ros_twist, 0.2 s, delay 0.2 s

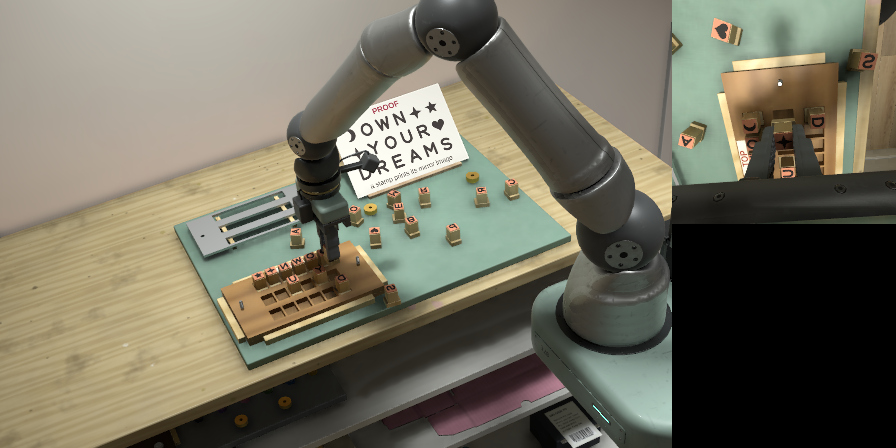R 343 -353 93, 0 0 -100, -1 100 0, 17. Base. Camera 726 836 1107, -25 -75 -61, -91 40 -12

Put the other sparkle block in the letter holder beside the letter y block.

twist: {linear: {x: 0.001, y: 0.000, z: -0.018}, angular: {x: 0.00, y: 0.00, z: 0.00}}
gripper: {position: 0.000}
cmd_vel: {linear: {x: 0.000, y: 0.000}, angular: {z: 0.00}}
